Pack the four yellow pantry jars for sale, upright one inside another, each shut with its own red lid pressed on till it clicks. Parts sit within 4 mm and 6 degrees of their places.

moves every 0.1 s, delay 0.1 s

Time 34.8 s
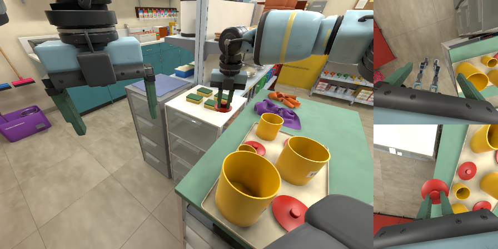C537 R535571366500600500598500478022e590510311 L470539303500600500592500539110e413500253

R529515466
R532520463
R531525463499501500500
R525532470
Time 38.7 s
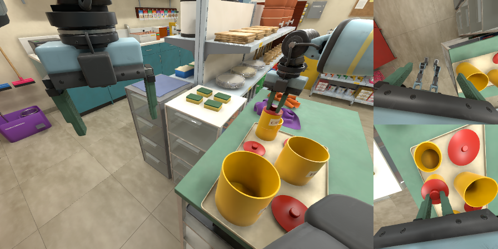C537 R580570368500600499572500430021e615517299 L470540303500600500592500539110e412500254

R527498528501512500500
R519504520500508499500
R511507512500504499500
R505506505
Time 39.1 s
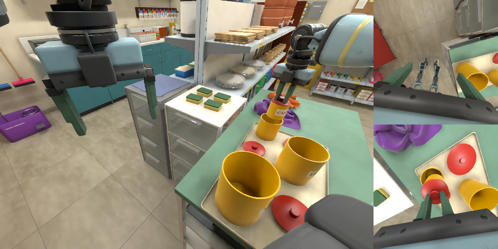C537 R592569379499600499558500419021e609517304 L470540303500600500592500539110e412500254

R501503501
hold
hold
hold
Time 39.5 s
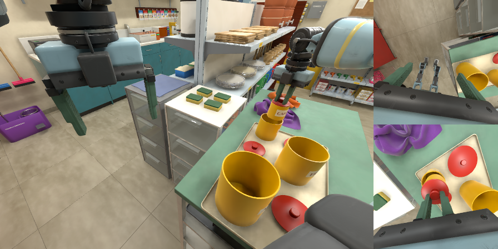C537 R593571381500600500557500418021e608518305 L470540303500600500592500539110e412500254

R497513502
R495527504
R496542503
R499549502
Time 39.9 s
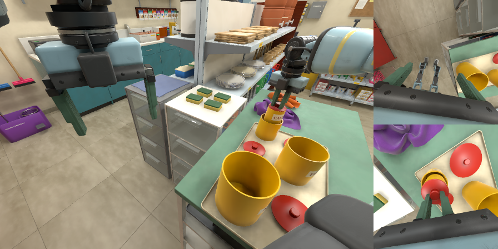C537 R591579382500600500557500418021e608520306 L470540303500600500592500539110e413500254

R501545500e504519504
R500534499501500500500
R500522499
R500512500
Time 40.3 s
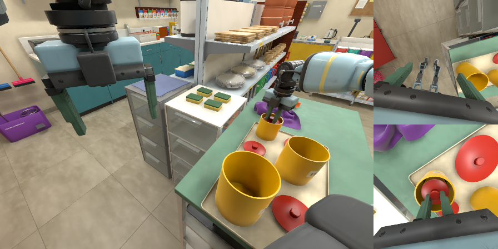C537 R591597382500600500557500418022e609527308 L470539303500600500592500539110e412500253

R500506500
hold
R500504500
hold
hold
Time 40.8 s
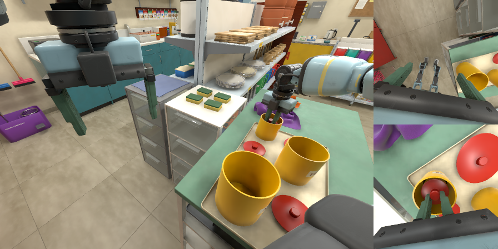C537 R591598382500600501557500418022e609527308 L470539303500600500592500539110e413500254

R500502500
R500500500499500500510
R500500500499500500509
hold
hold
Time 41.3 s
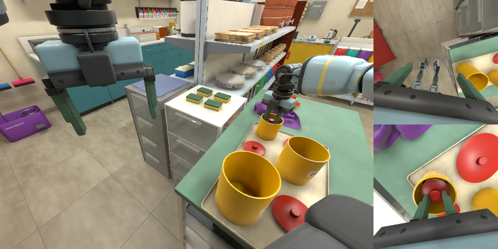C537 R591598382500600500557500418031e608527308 L470539303500600500592500539110e413500254

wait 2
R500487500500500500513
R499474499
R492470493
R484476484
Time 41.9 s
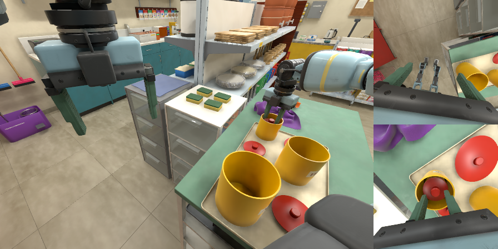C537 R591592382500600500557500418044e609525307 L470539303500600500592500539110e413500253

R475489474
R468502467
R466513465e514503489
R468520467
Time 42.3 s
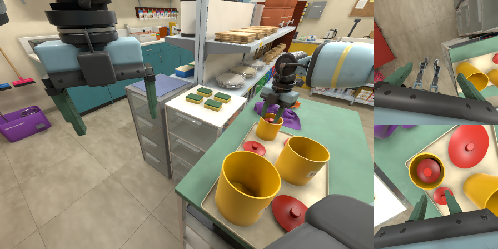C537 R579587369501600500557500418044e615521301 L470539303500600500592500539110e413500254

R475529474
R483533482
R491529490
R497519496
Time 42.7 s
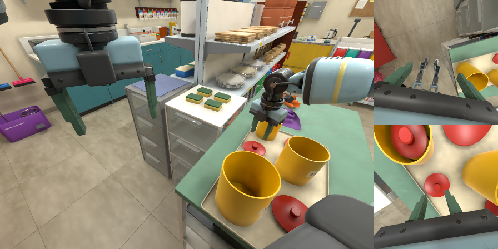C537 R570598360501600500557500418044e616523301 L470539303500600500592500539110e413500254

R500509499
R500503500
hold
R500501500
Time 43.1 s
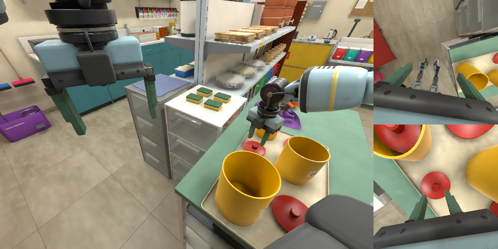C537 R570604359500600500557500418044e616525302 L470539303500600500592500539110e413500253

hold
hold
hold
R501512500
R502524500
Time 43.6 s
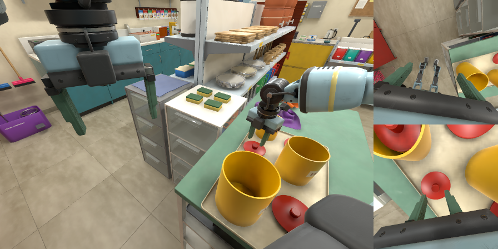C537 R570604359500600500557500418044e615525302 L470539303500600500592500539110e413500254

R502525500
R501518500
R500509500
hold
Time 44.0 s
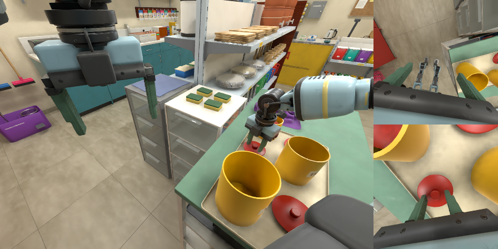C537 R570614359500600499557499418044e614527304 L470539303500600500592500539110e413500253

hold
R500500500501500500460
R500500500501500500460
R500500500500500501460
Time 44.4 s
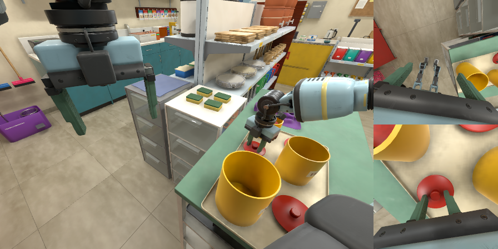C537 R570614359500600500557500418025e614527304 L470539303500600500592500539110e413500253

hold
hold
hold
R500488500
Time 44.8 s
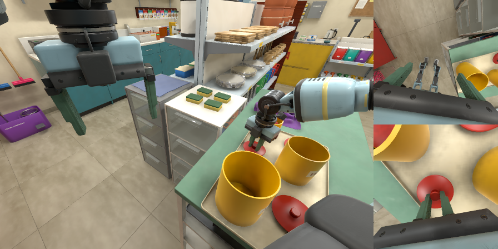C537 R570614359500600500557500418022e615528304 L470539303500600500592500539110e413500253

R499474500
R499461500
R501454501
R507452507e504491493
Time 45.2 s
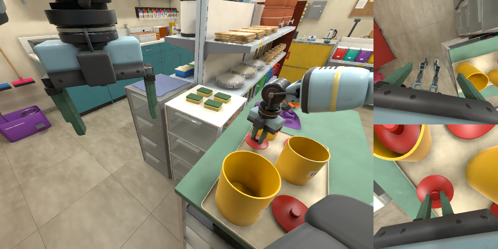C537 R570601359499600501557501418022e616525301 L470539303500600500592500539110e413500253

R513456514
R521465522
R528474528
R532484533500501499500
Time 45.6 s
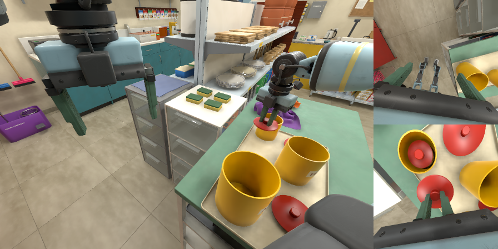C537 R579582368499600500557501418022e616520300 L470539303500600500592500539110e413500254

R534491534
R532499533
R528506529
R518511518
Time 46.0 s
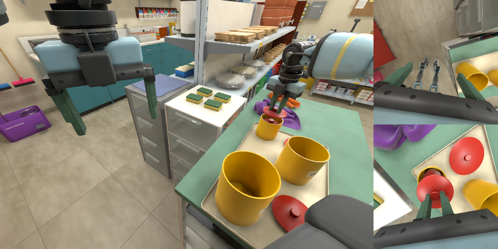C537 R592581382499600500557500418022e608521306 L470539303500600500592500539110e413500253

R508511508
R502508502
hold
R500501500
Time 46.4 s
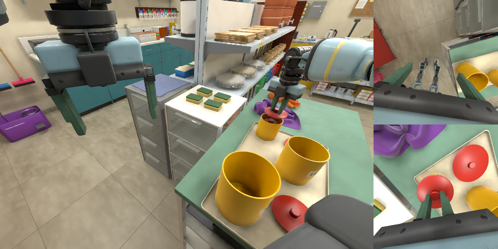C537 R594585384500600500557500418022e607523308 L470539303500600500592500539110e413500254

hold
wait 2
R495506497
R492511495
R494511496
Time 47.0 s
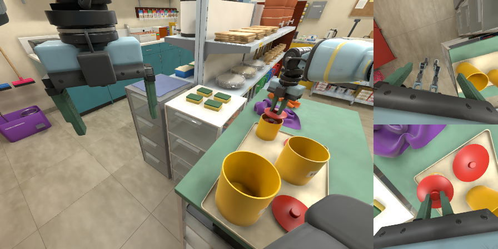C537 R593586383500600500556500417022e607523308 L470539303500600500592500539110e413500254

R498510499
R500509500
R501508500
R500509500
